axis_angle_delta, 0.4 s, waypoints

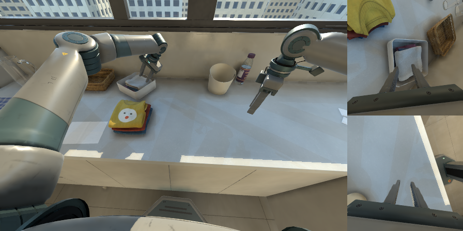R 539 -304 163, 0 0 -100, -87 49 0, 36. L 821 274 120, 22 50 -84, 34 77 54, 45. Base. Head 6 48. Camera 135 7 522, 67 7 -74, 10 -99 0

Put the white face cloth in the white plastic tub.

right position: 0.0 0.0 0.0
left position: -0.6 -1.4 2.6; rotation: -0.92 0.39 -0.01 4.8
base: 0.0 0.0 0.0
